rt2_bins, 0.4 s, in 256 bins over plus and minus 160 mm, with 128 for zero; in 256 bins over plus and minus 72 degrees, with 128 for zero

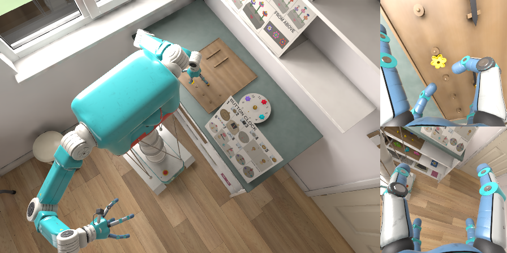R 355 -339 1234, 18 73 -66, 91 -38 -18, 126, tips 0 -73 123, 72 0 123, 0 72 123, -72 0 123. L -45 447 877, -2 1 -100, -38 92 2, 38, tips 0 26 111, 96 0 108, 0 -25 111, -90 0 114. Base. Camera 521 -137 2346, -22 22 -95, 68 73 1

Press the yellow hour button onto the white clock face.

0 128 128 128 128 128 128 0 128 128 128 128 128 128 128 128 128 128 128 128 125 122 123 127 127 129 178 128 128 128 128 128 128 128 128 128 128 128 128 128 128 128
